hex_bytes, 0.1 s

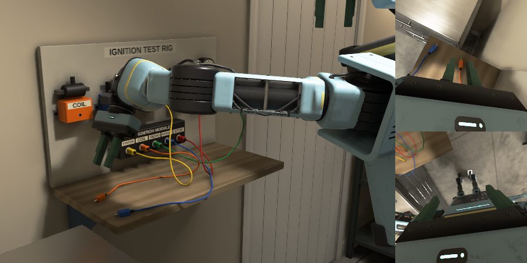R 366 29 1207, 0 100 0, 81 0 58, 110. L -228 351 1005, -28 83 -47, -84 2 53, 25. Camera 1383, 0 26 96, 100 0 0

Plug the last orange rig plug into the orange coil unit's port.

8008008008008008000007B97FD87F86081976CC4B
